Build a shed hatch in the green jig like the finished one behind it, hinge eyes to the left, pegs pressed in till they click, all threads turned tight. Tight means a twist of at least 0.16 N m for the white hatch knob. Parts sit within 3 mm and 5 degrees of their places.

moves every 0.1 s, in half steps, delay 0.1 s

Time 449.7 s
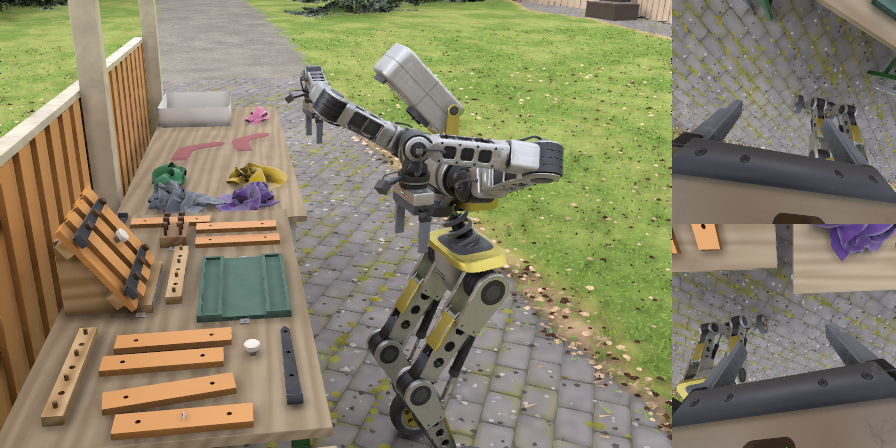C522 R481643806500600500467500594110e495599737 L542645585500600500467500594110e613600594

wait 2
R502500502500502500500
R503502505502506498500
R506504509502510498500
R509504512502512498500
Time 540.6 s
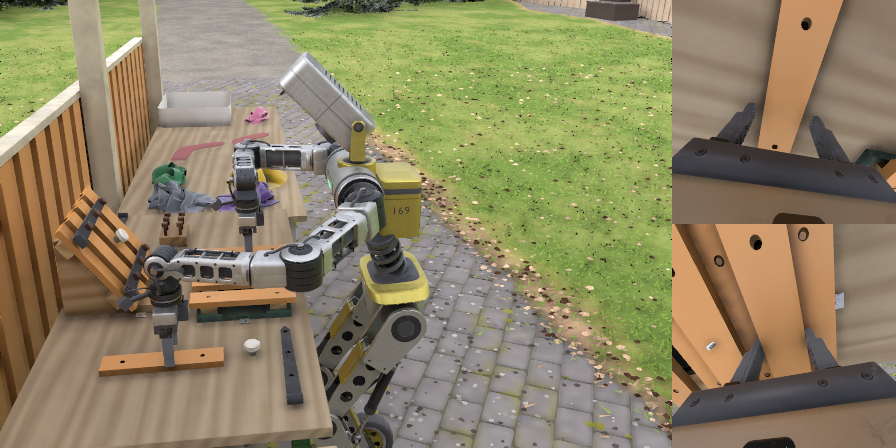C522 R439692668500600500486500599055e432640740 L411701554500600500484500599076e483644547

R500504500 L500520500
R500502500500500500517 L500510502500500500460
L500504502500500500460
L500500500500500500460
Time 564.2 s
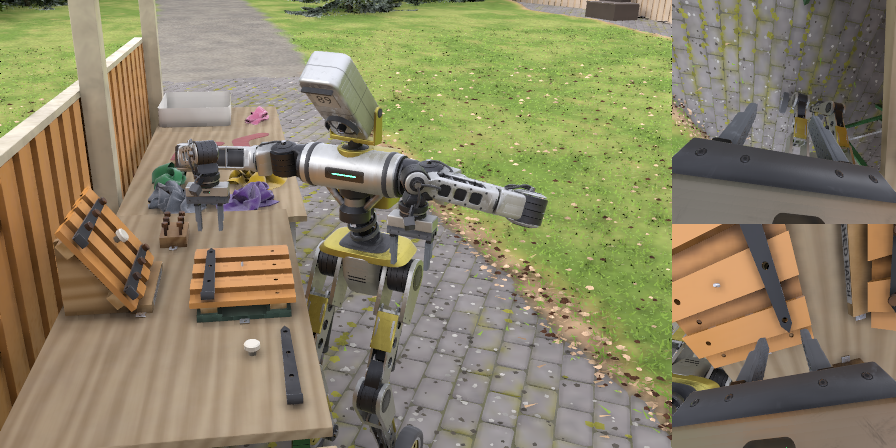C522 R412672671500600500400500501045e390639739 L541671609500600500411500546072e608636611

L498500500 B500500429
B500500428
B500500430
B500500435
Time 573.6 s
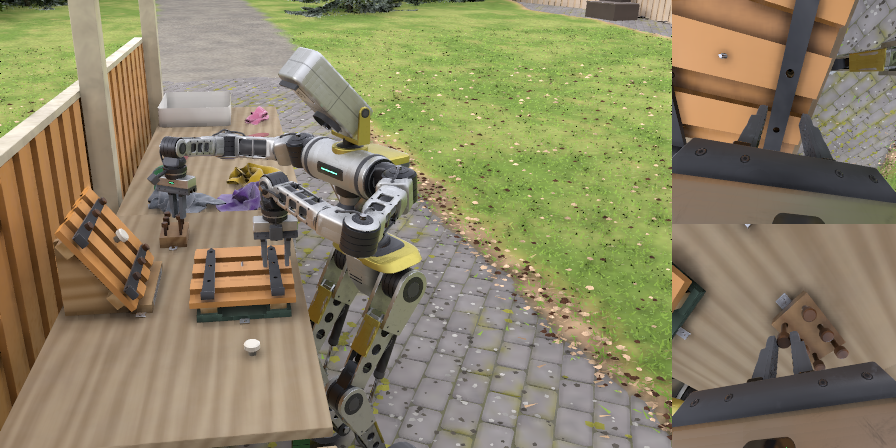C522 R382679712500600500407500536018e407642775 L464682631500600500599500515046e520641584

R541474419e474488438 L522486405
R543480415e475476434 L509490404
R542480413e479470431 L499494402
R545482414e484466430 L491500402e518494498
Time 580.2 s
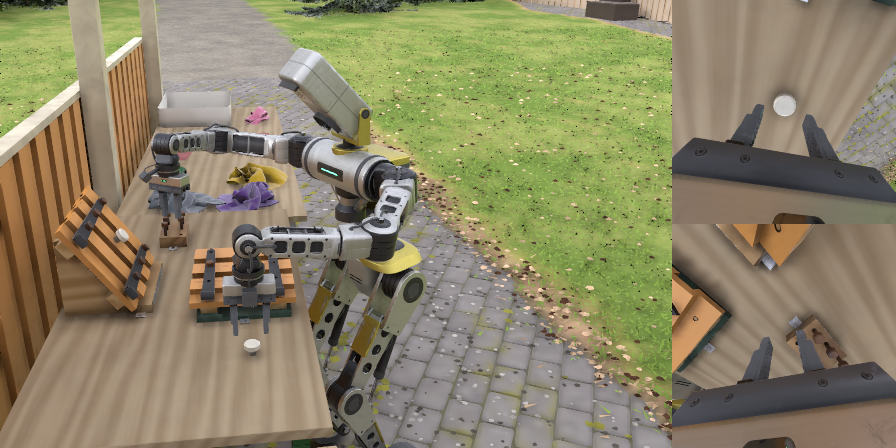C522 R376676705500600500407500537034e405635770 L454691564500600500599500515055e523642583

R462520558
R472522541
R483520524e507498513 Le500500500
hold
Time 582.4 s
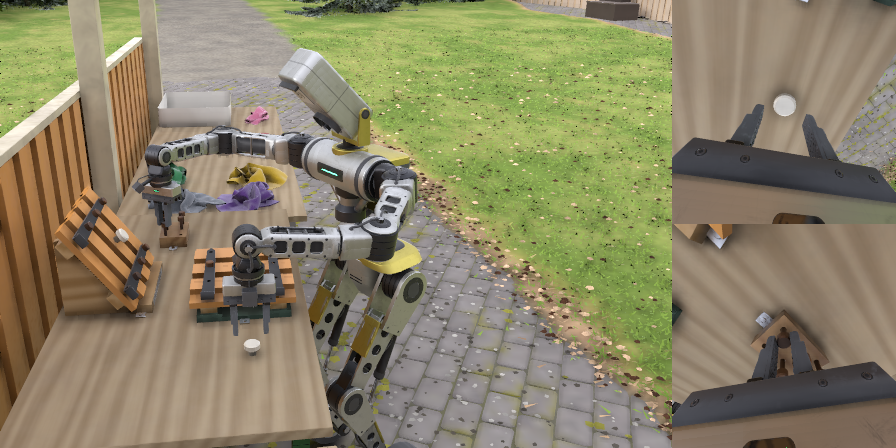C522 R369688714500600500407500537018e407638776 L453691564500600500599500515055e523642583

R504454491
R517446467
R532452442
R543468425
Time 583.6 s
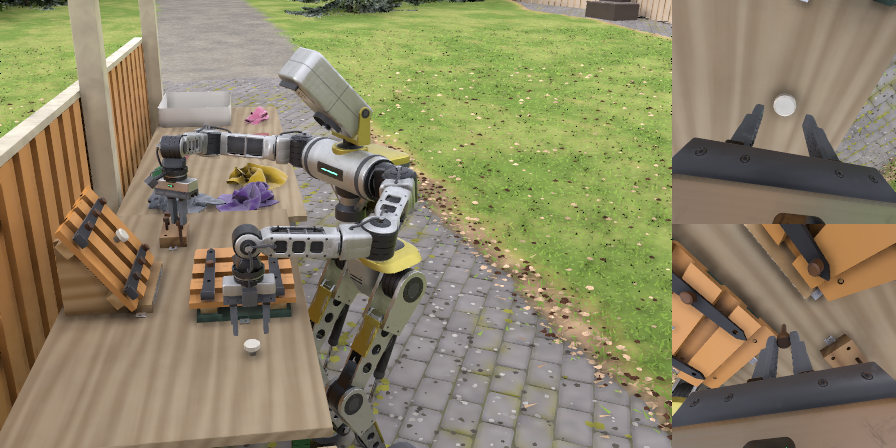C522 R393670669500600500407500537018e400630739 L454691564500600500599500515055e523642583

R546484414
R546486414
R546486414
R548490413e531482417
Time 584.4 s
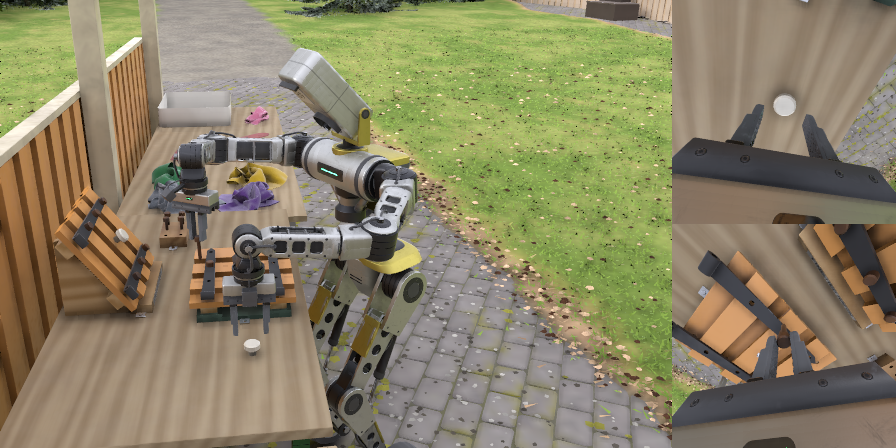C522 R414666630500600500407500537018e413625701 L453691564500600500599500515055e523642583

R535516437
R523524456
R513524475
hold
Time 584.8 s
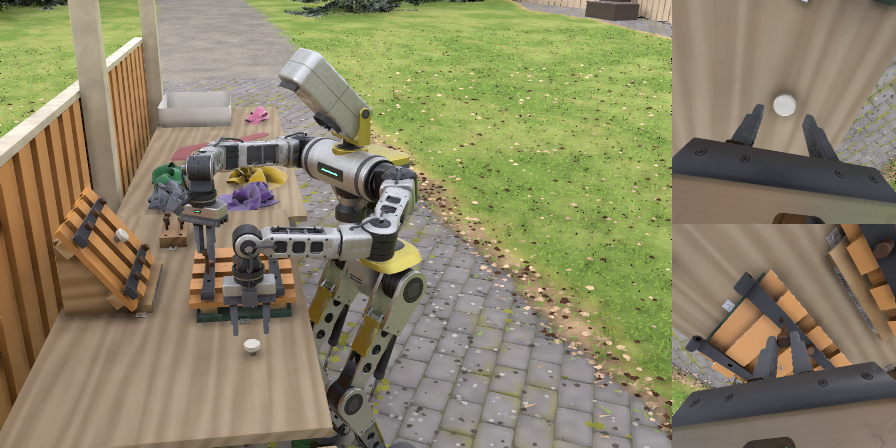C522 R420670620500600500407500537018e421627691 L454691564500600500599500515055e523642583

hold
hold
R500500500
R500504500
R498514498498500502500
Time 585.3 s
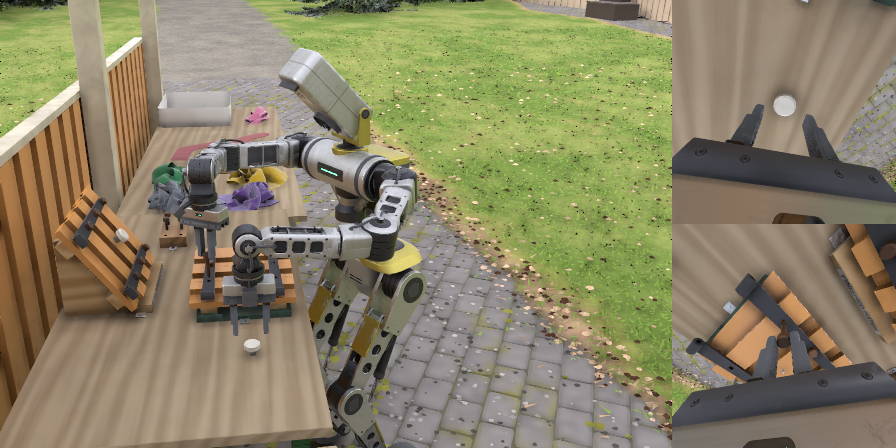C522 R420671620500600500407500537018e421628691 L453691564500600500599500515055e523642583

R498522498497500505500
R498530500
R500536500
R500540500e496516501
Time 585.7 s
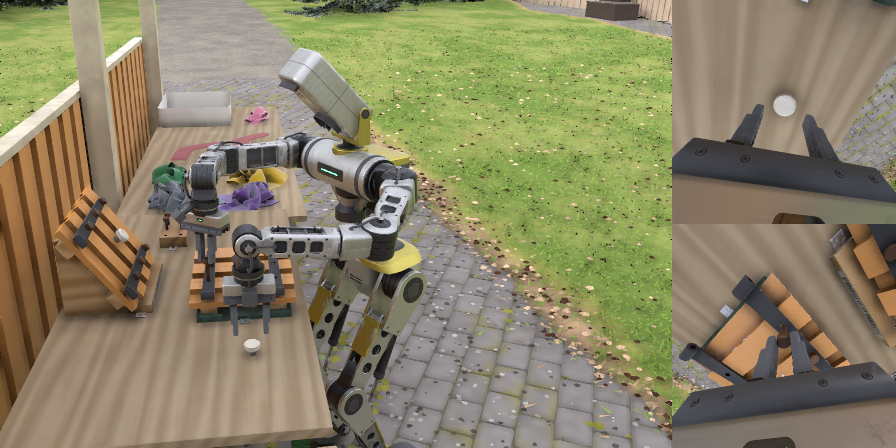C522 R420676620498600498407499537018e420631692 L454691564500600500599500515055e523642583

R500542500e497514503
R498544502
R498544500
R496544501
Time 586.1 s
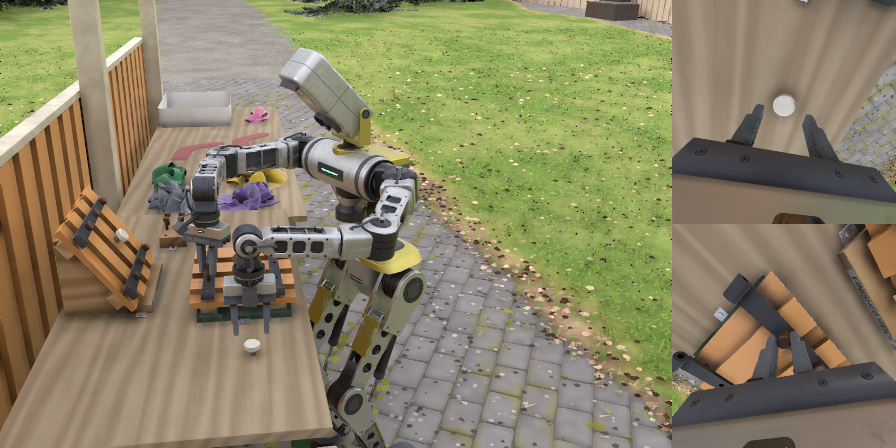C522 R420684620498600498407499537018e419634693 L454691564500600500599500515055e523642583

R496536501
hold
hold
R497510503
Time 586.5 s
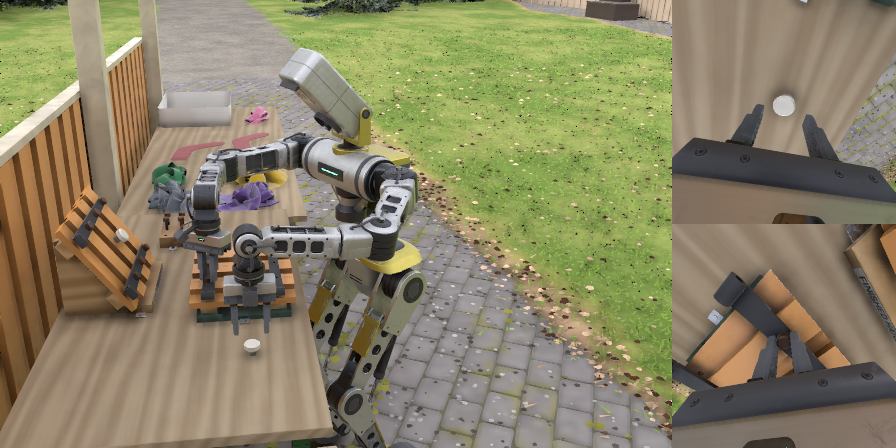C522 R420687619498600497407499537018e419636693 L454691564500600500599500515055e523642583

R497508503
hold
hold
R500500500500500500500
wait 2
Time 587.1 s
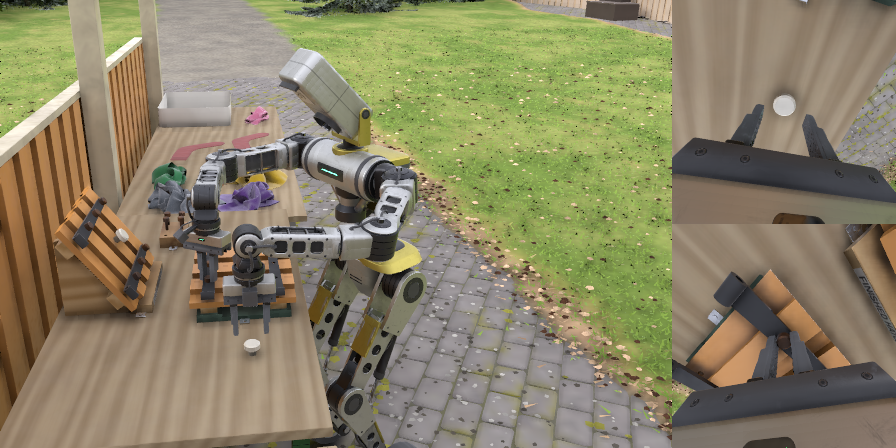C522 R420687619498600497407499537018e419636693 L453691564500600500599500515055e523642583

hold
R498500500500500500516
hold
R500500500
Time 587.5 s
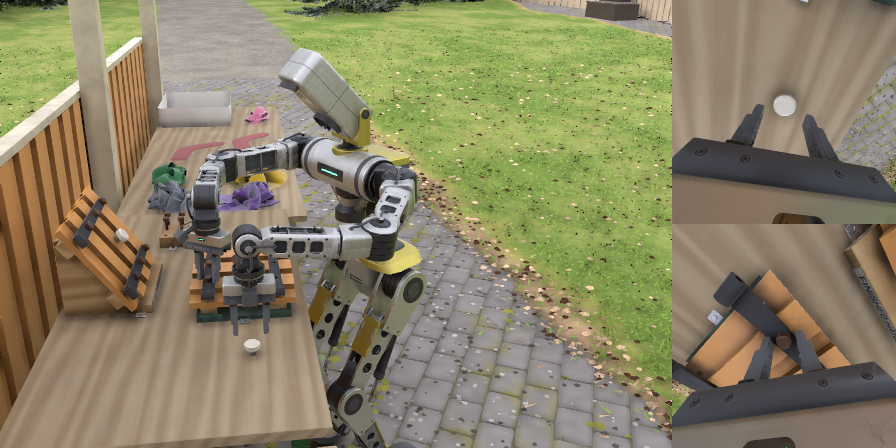C522 R420687620498600497407499537034e419636693 L453691564500600500599500515055e523642583

hold
R500496500
R498480502502500500500
R494464511
R483462543
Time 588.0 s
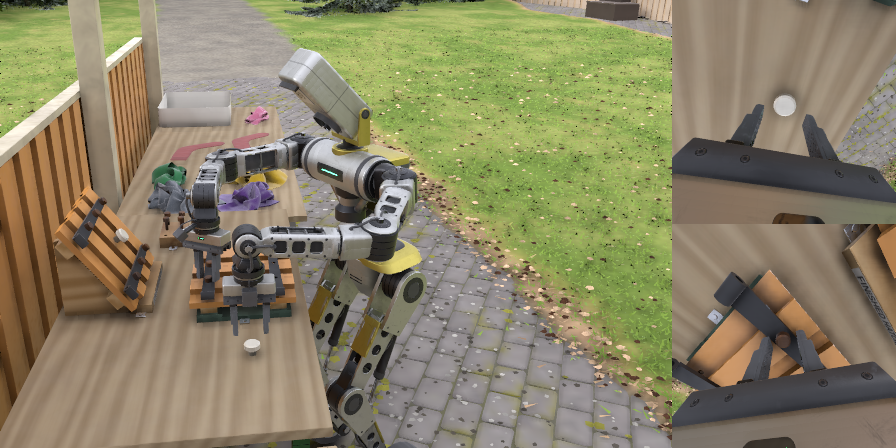C522 R420684620498600498407499537034e419634694 L453691564500600500599500515055e523642583

R471472574
R463484590
R462492595e449494591
R464496596
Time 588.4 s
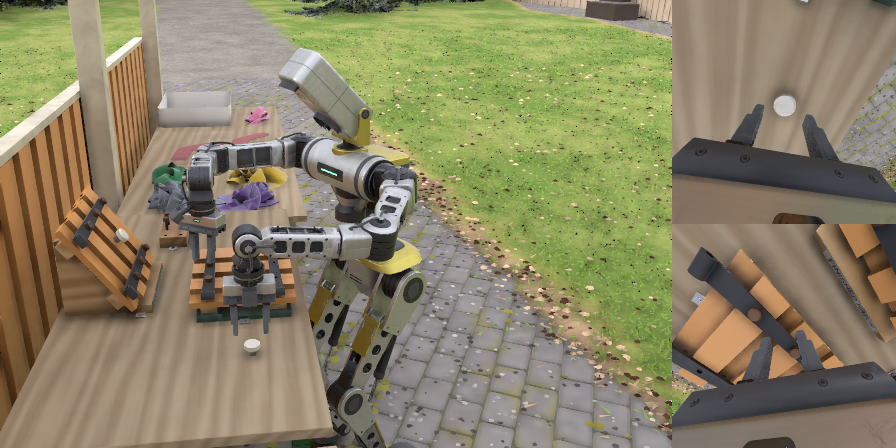C522 R413679636498600498407499537034e407632712 L453691564500600500599500515055e523643583

R464496596502500498500
R462496597
R462496598
R462496598502500500500
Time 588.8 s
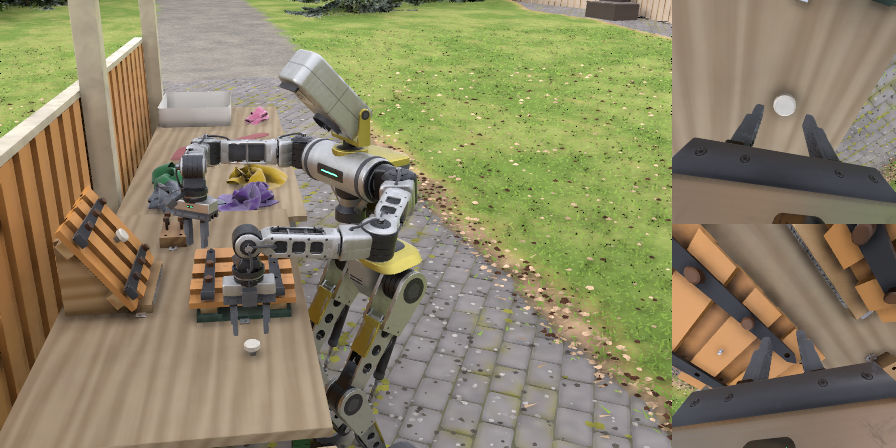C522 R406678655498600498407499537034e401633727 L453691564500600500599500515055e523643583

R462496597
R463496594e500498592
R463496594e507492589
R462496597502500498500
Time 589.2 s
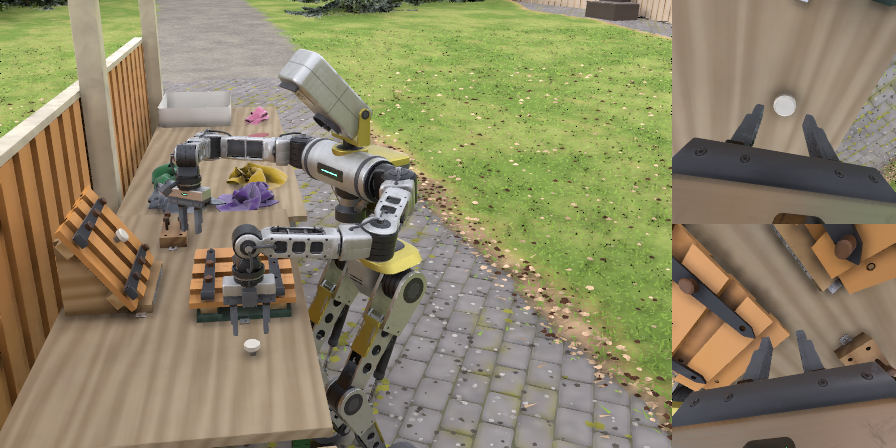C522 R398677677498600498407499537034e400634749 L453691564500600500599500515055e523642583

R462496597
R462494597502500500500
R462498597
R462500595
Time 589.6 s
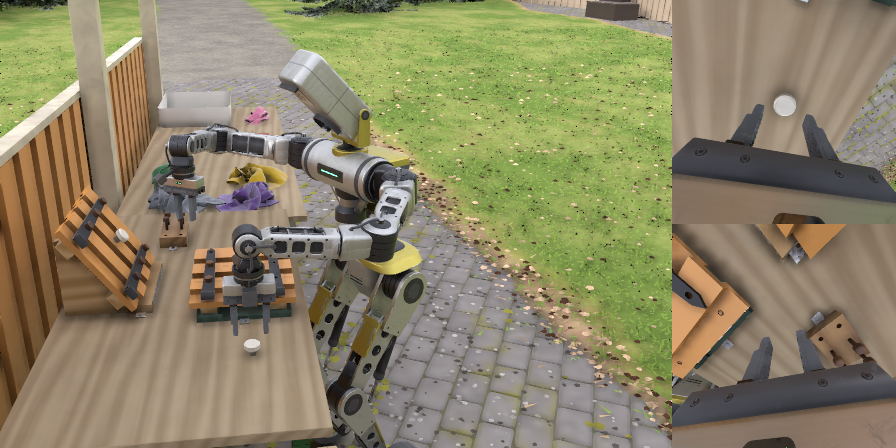C522 R389676701499600499407500537034e406635773 L454691564500600500599500515055e523643583

R463502592
R468510585502500500500
R471518572
R479522552
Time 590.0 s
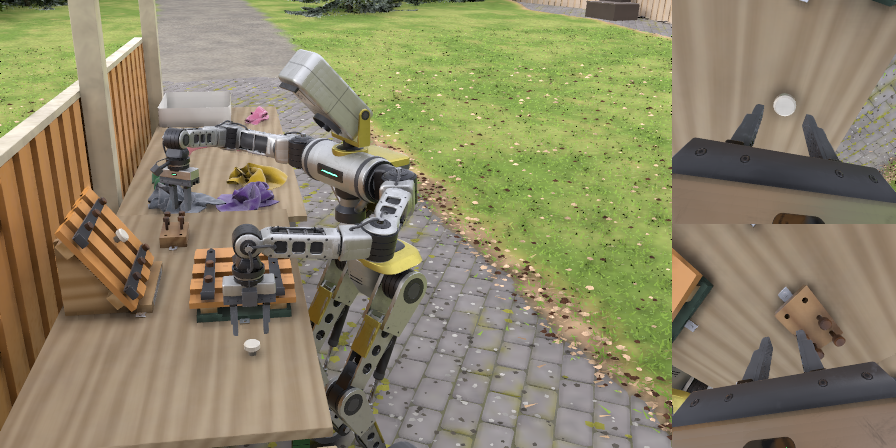C522 R381677721500600500407500537034e413636786 L454691564500600500599500515055e523643583

R487520534
R493512516
hold
R500502500
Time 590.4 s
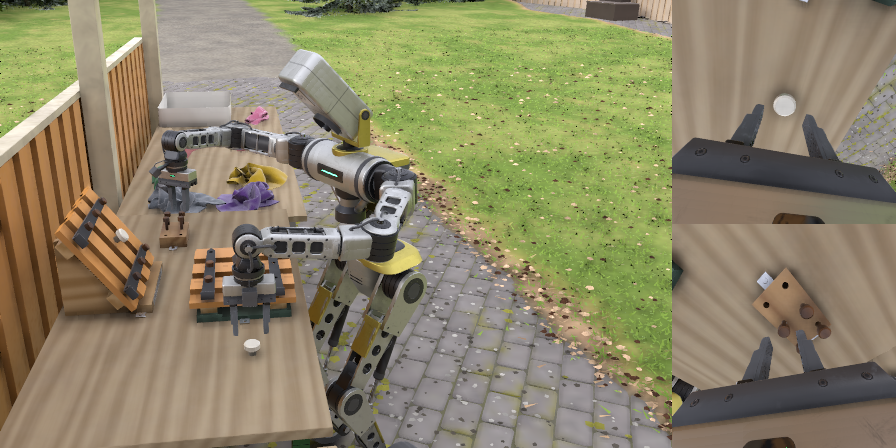C522 R378681727500600500407500537034e415637789 L454691564500600500599500515055e523643583

hold
R500504500
R500516498
R500530498
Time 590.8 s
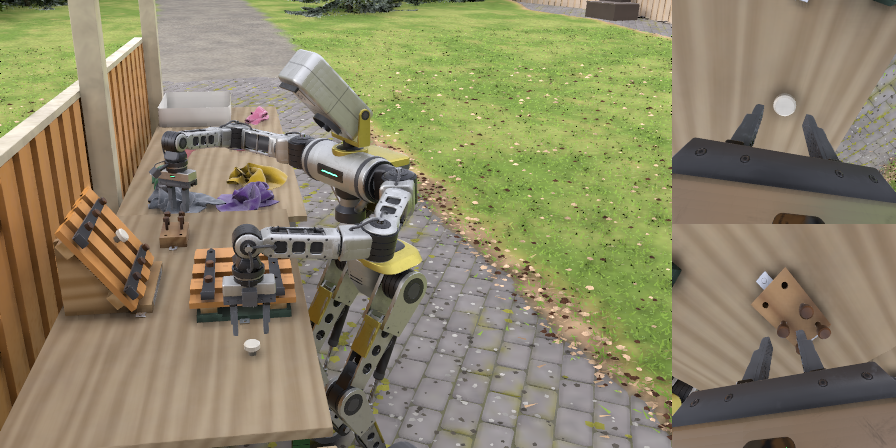C522 R378682727500600500407500537034e415637789 L454691564500600500599500515055e523643583

R500532498e500500502
R500526500e500498502
R500516500e500498502
R500508500
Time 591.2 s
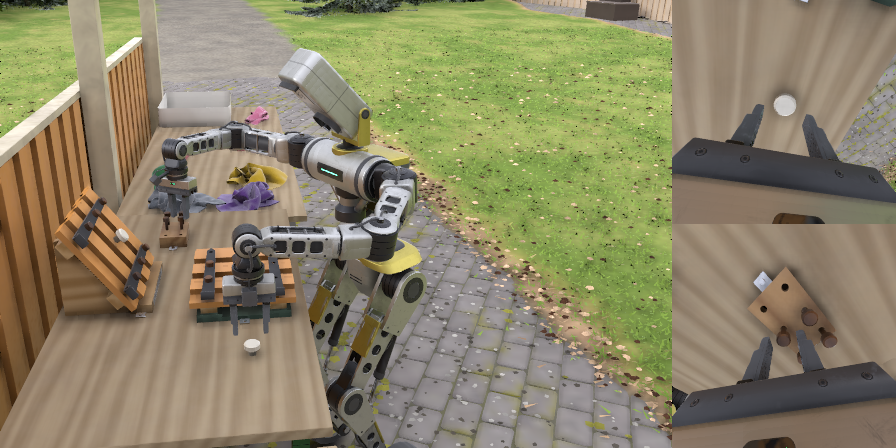C522 R378688727500600500407500537034e415637789 L453691564500600500599500515055e523642583

hold
R500500500500500500466
hold
hold
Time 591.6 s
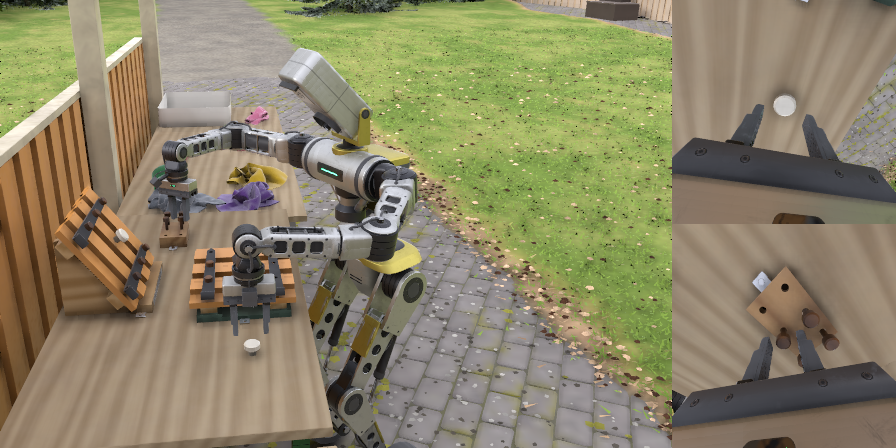C522 R378688727500600500407500537020e415637789 L453691564500600500599500515055e523642583

hold
hold
R500486500
R500466500
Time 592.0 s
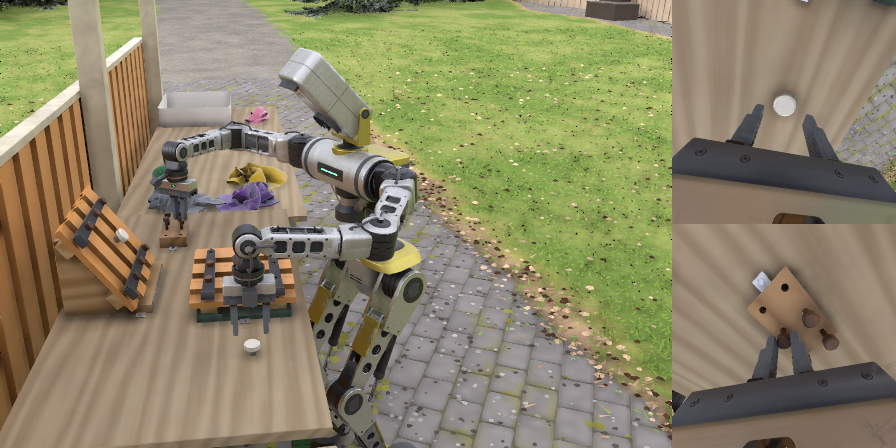C522 R378687727500600500407500537018e415637789 L453691564500600500599500515055e523642583

R507450486
R521444465
R534450441
R543466425
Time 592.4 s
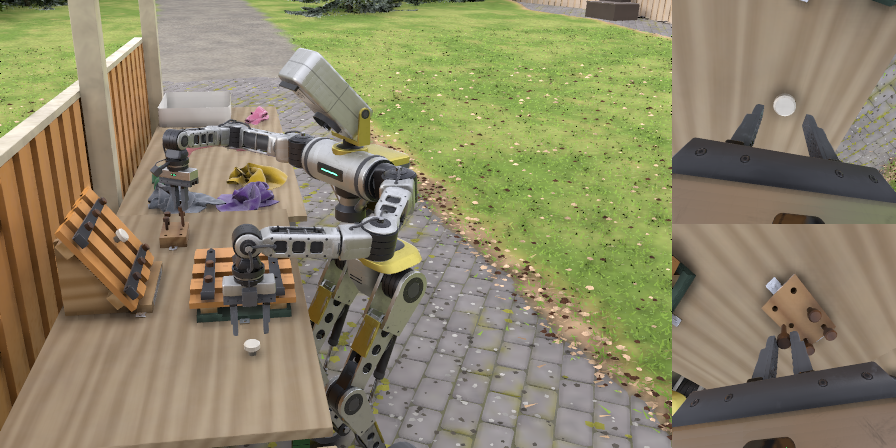C522 R381677722500600500407500537018e413636787 L454691564500600500599500515055e523642583

R547476418
R547478416e470484439
R547478416
R547476418
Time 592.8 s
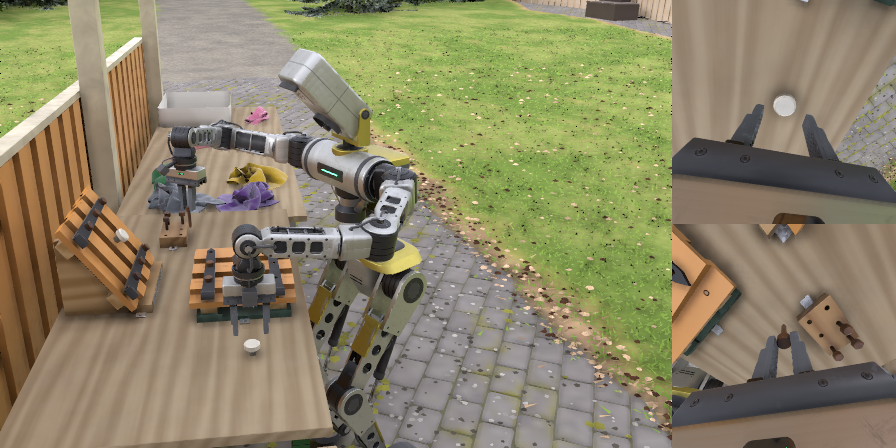C522 R393671701499600500407499537018e405632770 L454691564500600500599500515055e523643583

R547478418
R547478416
R547484416
R549492415
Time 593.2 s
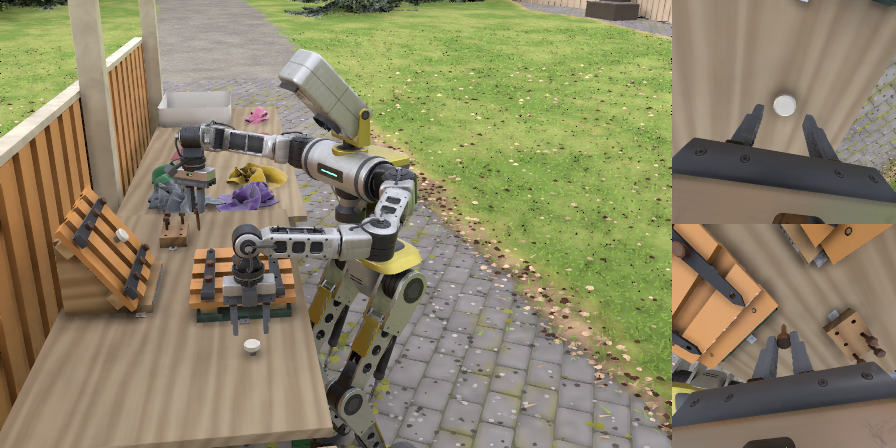C522 R403666682500600500407499537018e400629752 L453691564500600500599500515055e523643583

R546502420
R540512430e501492432
R531520446
R520524463
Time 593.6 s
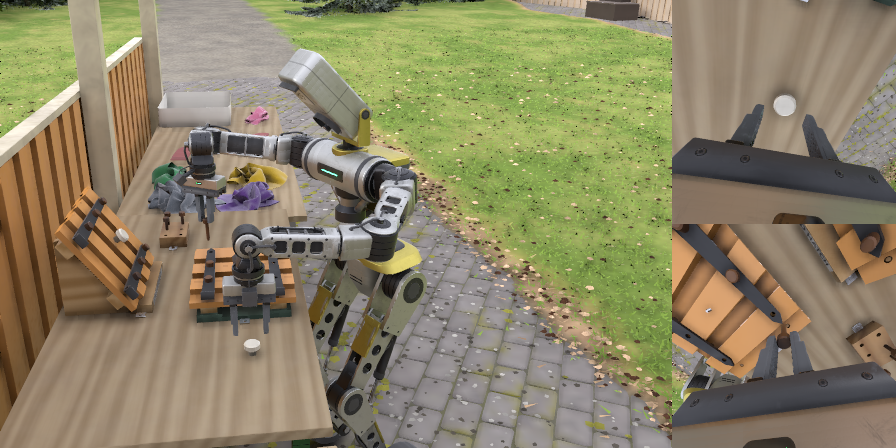C522 R412668667500600500407500537018e400628736 L453691564500600500599500515055e523642583

R510520481
R503508493
hold
hold
R498502500497500503500
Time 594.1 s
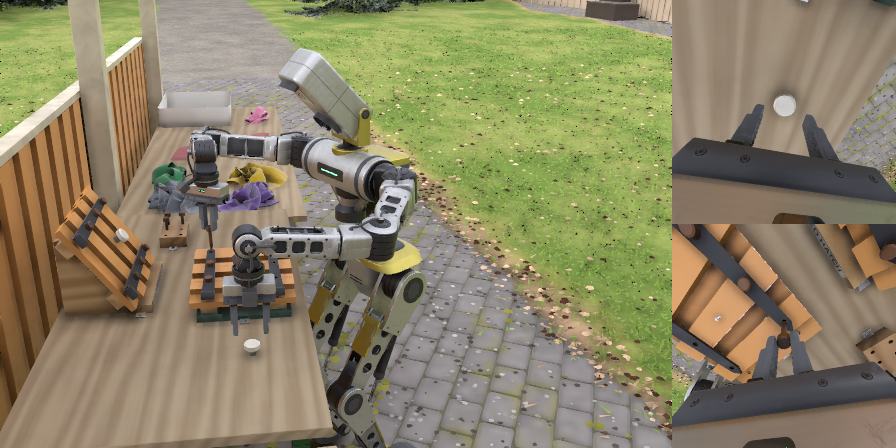C522 R414671664500600500407500537018e400629734 L453691564500600500599500515055e523642583

R498504498495500505500
R500512498497500505500
R500520498
R498528500
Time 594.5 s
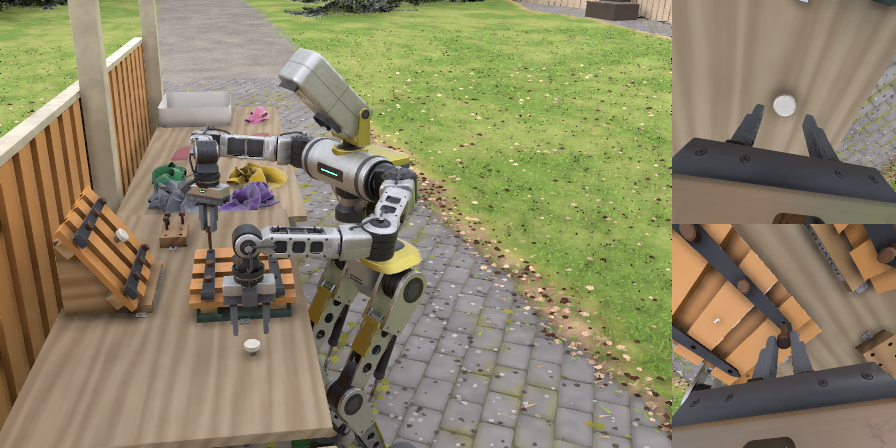C522 R413672664497600498407498537018e400630735 L454691564500600500599500515055e523642583

R498532500
R500538500
R502544500
R500542500
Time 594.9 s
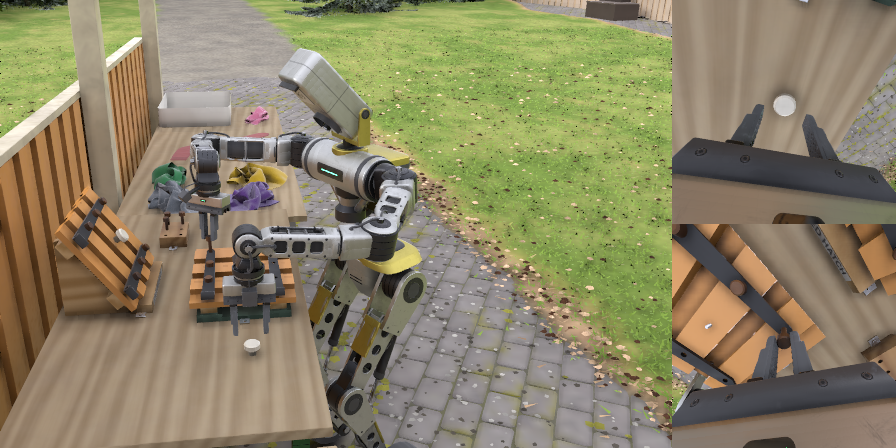C522 R413680664497600498407498537019e400634735 L454691564500600500599500515055e523642583

R500544500
R498546502
R498540502
R498526502
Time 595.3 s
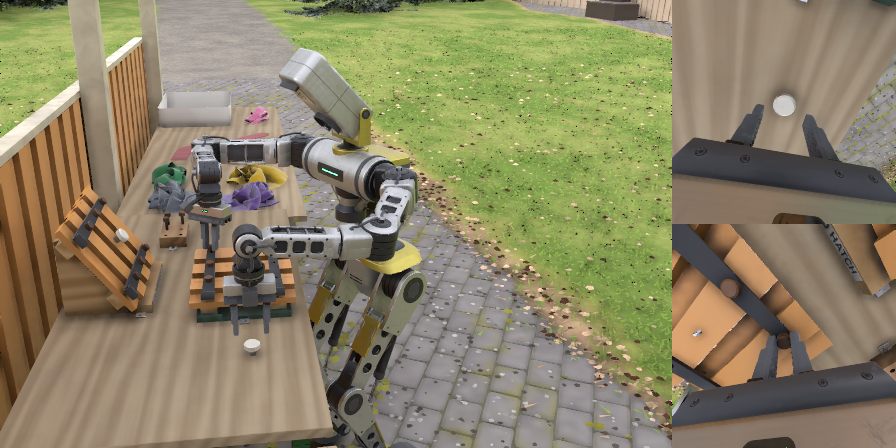C522 R414686664497600497407498537018e400637736 L454691564500600500599500515055e523642583

hold
R498512502
R498508502
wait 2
R500500500500500500500
hold
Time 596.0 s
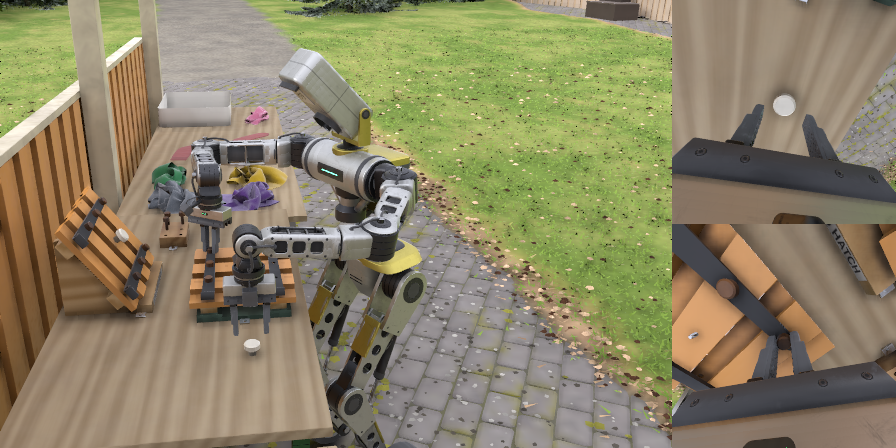C522 R414687664497600497407498537018e400637736 L454691564500600500599500515055e523642583

hold
hold
R500500500500500500516
hold
hold
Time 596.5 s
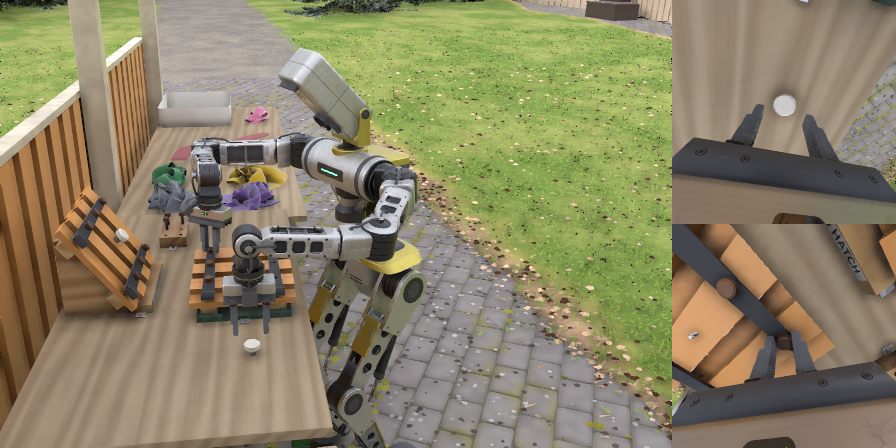C522 R414687664497600497407498537034e400637736 L453691564500600500599500515055e523642583

hold
R500490500502500498500
R500464502505500495500
R501452504507500494500
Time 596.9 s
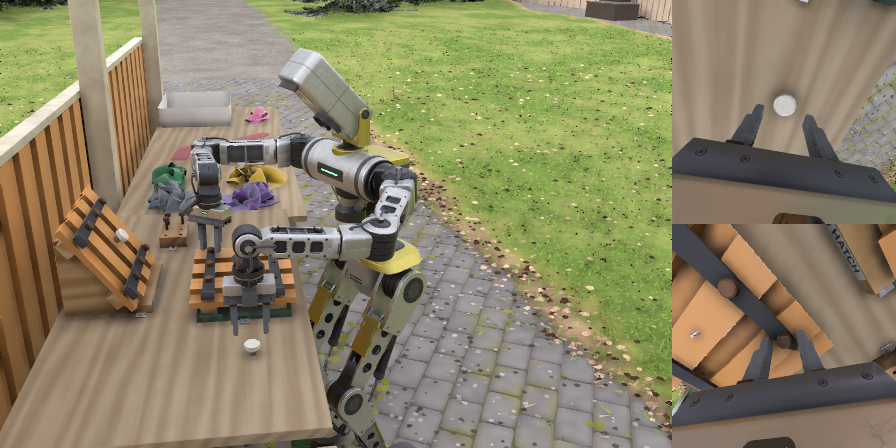C522 R414684664499600498407499537034e400636735 L453691564500600500599500515055e523642583

R500468502
R498488500
hold
hold
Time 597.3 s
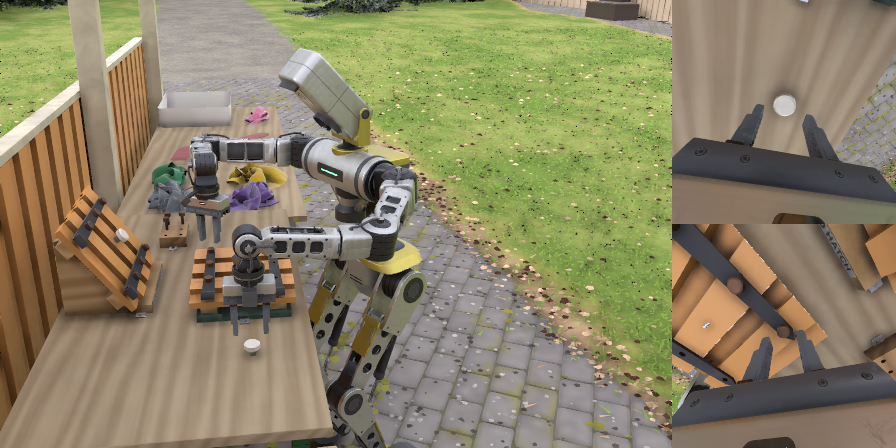C522 R413679664500600500407500537034e400634734 L453691564500600500599500515055e523642583

R502500500500500500466
hold
hold
hold
R500506500
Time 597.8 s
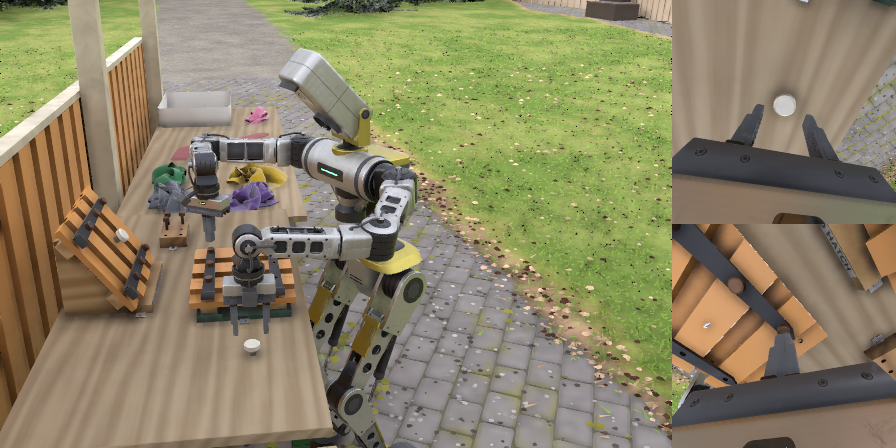C522 R414679664500600500407500537000e400634734 L453691564500600500599500515055e523642583

R500518500
R498530500
R498534500
R500530500
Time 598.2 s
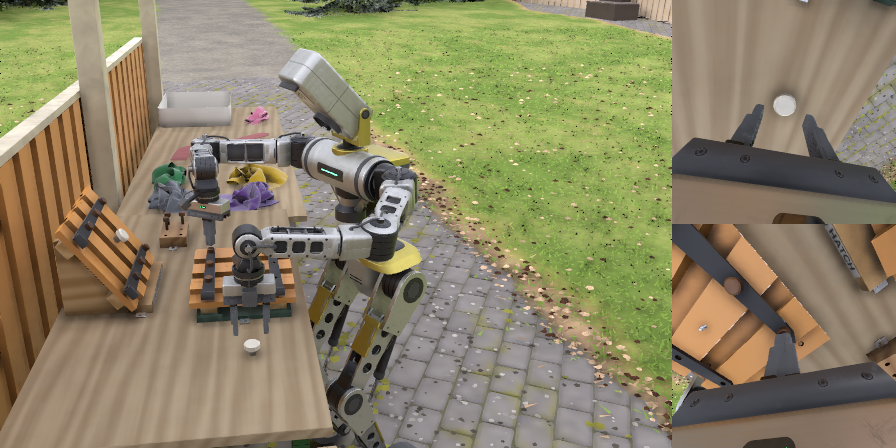C522 R414683664500600500407500537000e400636734 L454691564500600500599500515055e523642583

R500524500
R500528500
hold
R500524500
R500512500
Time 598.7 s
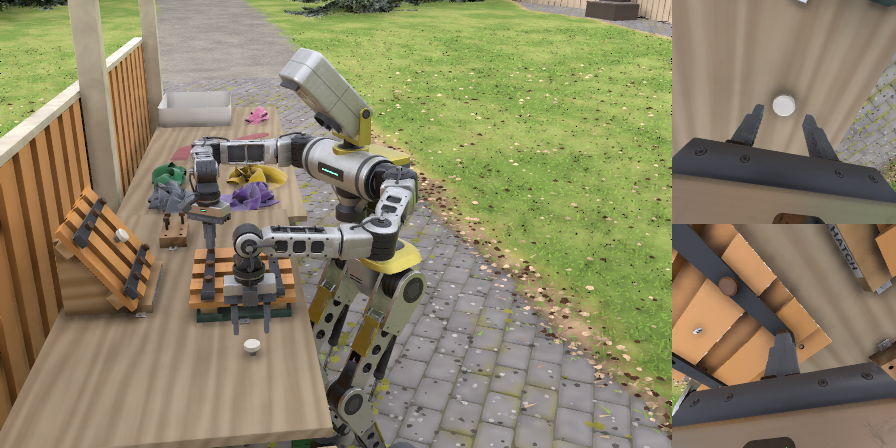C522 R414685664499600500407500537000e400637735 L454691564500600500599500515055e523642583

R500504498
hold
hold
hold
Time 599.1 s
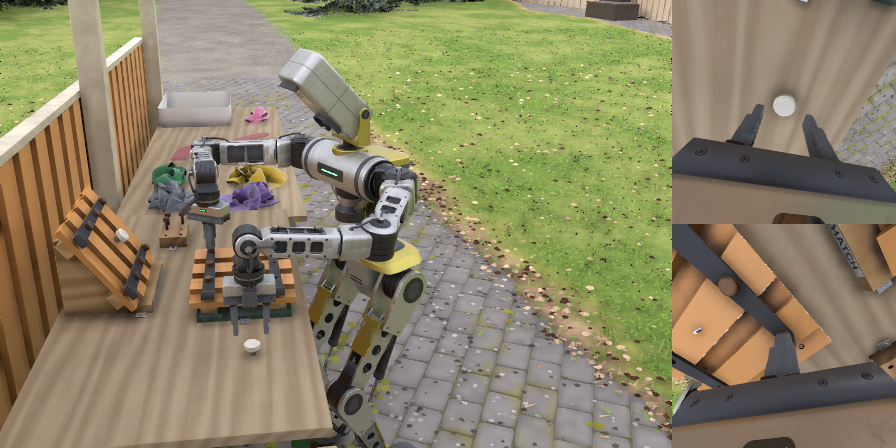C522 R414685664500600500407500537000e400637734 L454691564500600500599500515055e523642583

hold
R500492498
R498480500
R490468512
R478466529
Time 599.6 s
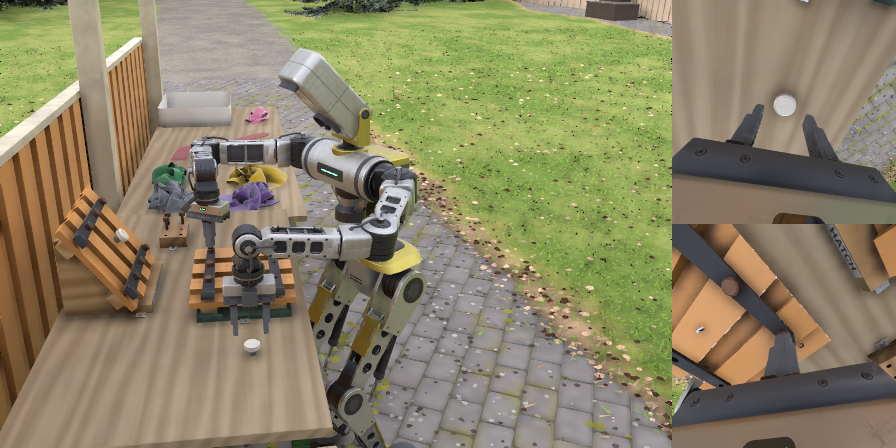C522 R413683664500600500407500537000e400636734 L453691564500600500599500515055e523642583

R459474554e497484560
R443482574500500500536
R437488584
R435492586
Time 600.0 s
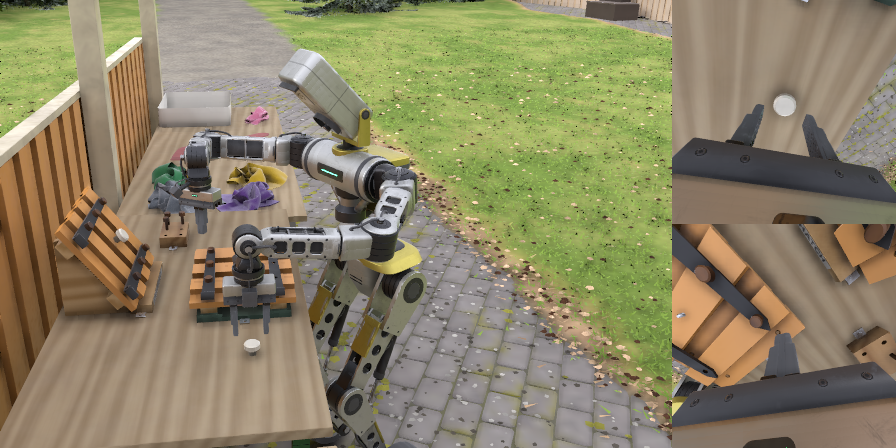C522 R403676678500600500407500537024e400633751 L453691564500600500599500515055e523642583

R435496586
R435496584
R435500584
R435502584e522498563
